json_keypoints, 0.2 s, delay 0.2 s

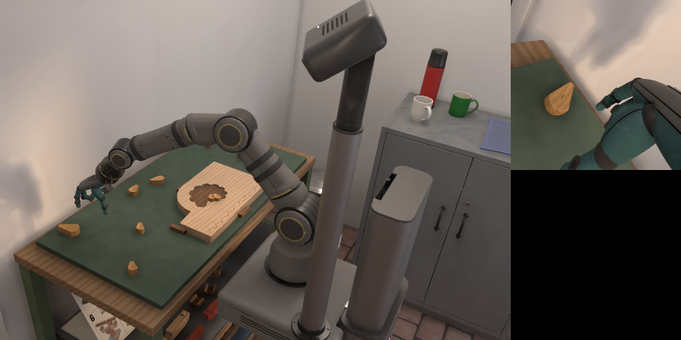R 618 138 90, -1 2 -100, 97 23 -1, 50, tips 13 -3 105, 12 82 105, 6 37 62. Base. Camera -278 924 948, 38 -76 -53, -87 -49 7
{"arm": {"points": [619.8, 136.5, 210.2, 584.4, 130.6, 90.5, 652.2, 146.4, 89.9], "thumb": [12.5, -3.0, 104.6], "index": [12.1, 81.9, 105.0], "middle": [5.6, 36.6, 62.2]}, "base": [0.0, 0.0, 0.000]}

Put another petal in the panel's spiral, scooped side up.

{"arm": {"points": [659.7, 192.2, 203.7, 627.0, 180.4, 83.7, 692.4, 203.5, 83.7], "thumb": [12.5, -2.2, 104.6], "index": [12.2, 81.1, 105.4], "middle": [5.6, 36.9, 62.0]}, "base": [-0.1, 0.0, 0.000]}
